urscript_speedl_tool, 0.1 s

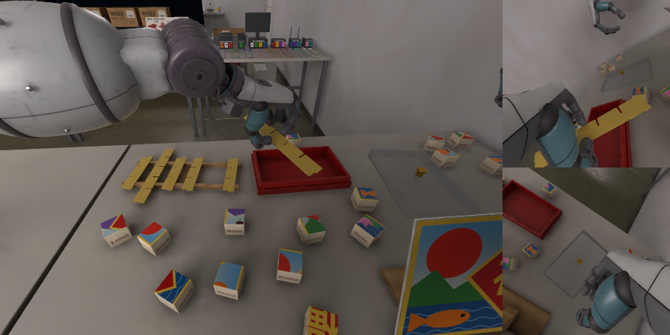R 530 164 360, 2 79 -62, -9 62 78, 27, tips 21 35 154, 30 81 154, 6 82 155. L 57 257 424, 17 96 20, -81 25 -53, 14, tips 25 -34 134, 26 -80 135, 9 -56 79. Base. Camera 428, 0 63 77, 100 0 0

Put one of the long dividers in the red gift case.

speedl(in_tool([0.074, 0.012, -0.021, 0.09, 0.09, 0.11]), a=5) # right
rq_move(198) # right
set_thumb([0.000, 0.000, 0.000]) # right
set_index([0.000, 0.000, 0.000]) # right
set_middle([0.000, 0.000, 0.000]) # right
speedl(in_tool([0.056, -0.047, -0.033, 0.06, -0.04, -0.25]), a=5) # left
rq_move(255) # left
set_thumb([0.000, 0.000, 0.000]) # left
set_index([0.000, 0.000, 0.000]) # left
set_middle([0.000, 0.000, 0.000]) # left
set_base([0.000, 0.000, 0.00])
